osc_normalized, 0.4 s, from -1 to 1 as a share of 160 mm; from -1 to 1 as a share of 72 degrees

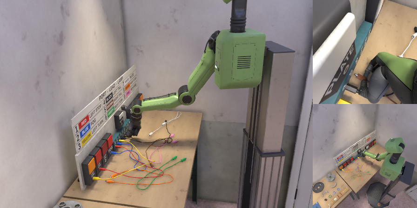R 577 -291 38, 41 38 -83, -25 -83 -51, 2, tips 19 34 107, 20 55 109, 7 45 62, -10 44 56. Base. Camera 449 1211 877, -3 -92 -39, -100 5 -4

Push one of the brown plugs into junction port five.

[0.039, -0.014, 0.000, -0.001, -0.006, 0.004, 0.99, 0.000, 0.000, 0.000, 0.000, 0.000, 0.000, 0.000, 0.000, 0.000, 0.000, 0.000, 0.000, 0.000, 0.000, 0.000]
